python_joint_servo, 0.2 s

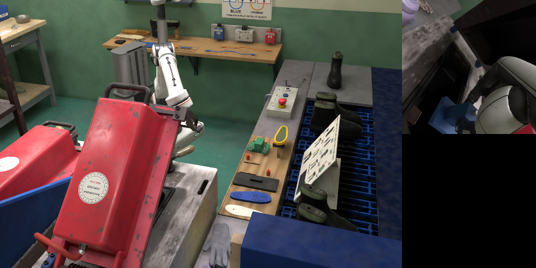R joints 40 21 80 -66 64 28, 484 -555 1038, -30 -25 -92, 33 -93 15, 14, tips 21 40 177, 22 87 178, 9 64 89, -14 61 80, -31 59 72. Torso joints 400. Base. Camera 1408 -1386 1947, -53 67 -52, 79 61 -3
arm.servo_j([0.703, 0.365, 1.397, -1.144, 1.121, 0.480])
arm.gripper.move(0.014)
arm.move_thumb(0.021, 0.040, 0.177)
arm.move_index(0.022, 0.087, 0.178)
arm.move_middle(0.009, 0.064, 0.089)
arm.move_ring(-0.014, 0.061, 0.080)
arm.move_little(-0.031, 0.059, 0.072)
torso.move(0.400)
base.move(0.000, 0.000, 0.000)

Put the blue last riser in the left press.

arm.servo_j([0.763, 0.378, 1.384, -1.062, 1.044, 0.453])
arm.gripper.move(0.000)
arm.move_thumb(0.023, 0.060, 0.172)
arm.move_index(0.025, 0.068, 0.172)
arm.move_middle(0.009, 0.063, 0.089)
arm.move_ring(-0.014, 0.062, 0.079)
arm.move_little(-0.030, 0.059, 0.072)
